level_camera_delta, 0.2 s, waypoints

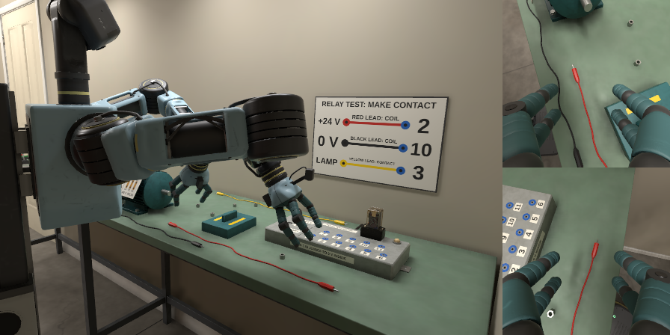R 135 291 742, 52 82 -24, -41 0 -91, 65, tips 19 -40 131, 19 42 132, -19 42 132, -19 -42 132. L -194 291 1019, -30 82 49, 86 1 51, 65, tips 19 39 131, 19 -42 131, -19 -42 131, -19 42 131. Base. Camera 413, 0 19 98, 100 -2 0

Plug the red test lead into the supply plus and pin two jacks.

R499510500500506499480t500511500i500489500m500489500r500511500 L499510500500495499480t500488500i500511500m500511500r500489500 B500500500
